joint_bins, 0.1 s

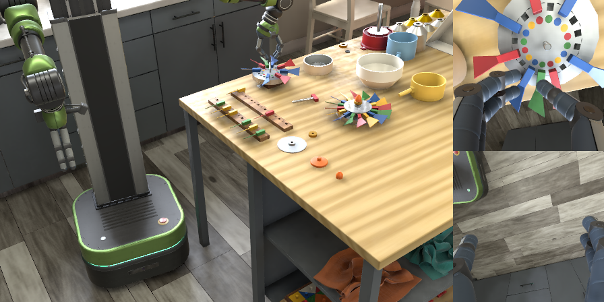R joints -4 55 20 3 -115 4, 659 -171 1046, 0 0 -100, 100 0 0, 126, tips 0 -75 146, 12 74 147, -12 74 147. L joints 91 28 45 -5 -107 -13, 73 702 903, 6 10 -99, -20 -97 -10, 19, tips 0 19 146, 12 -18 147, -12 -18 147. Torso joints 837. Base. Camera 1911 -129 1810, -78 26 -56, 35 93 -6

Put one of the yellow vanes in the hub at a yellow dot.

128 128 127 128 128 128 255 128 128 128 128 128 128 128 128 128 123 115 150 118 125 111 39 128 128 128 128 128 128 128 128 128 128 128 128 128
